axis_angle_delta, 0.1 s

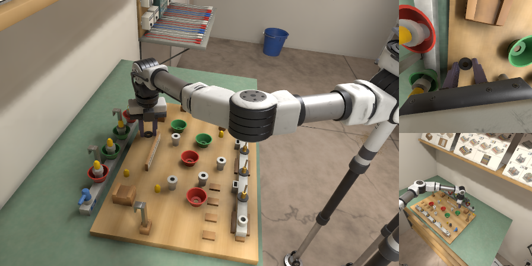R 855 -74 34, 0 0 -100, -92 -39 0, 29. Base. Camera 638 628 652, 5 -77 -64, -99 -14 9

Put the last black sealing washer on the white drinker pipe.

position: 0.0 0.0 0.0; gripper: 1.8
